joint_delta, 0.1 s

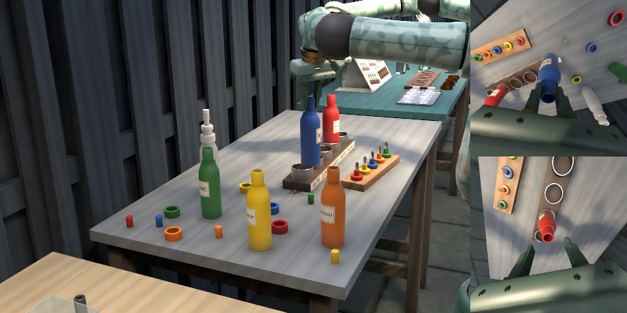R joints 107 36 -111 71 -112 97 -118, 578 -299 246, 7 -11 -99, 86 52 0, 58. L joints 100 12 -95 78 120 -93 57, 527 0 255, 14 -13 -98, 61 79 -1, 27. Torso joints 417. Base. Camera -9 1301 593, 48 -81 -32, -87 -50 -5

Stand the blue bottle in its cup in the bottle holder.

R500500500500500501500500 L466426547356503477294473
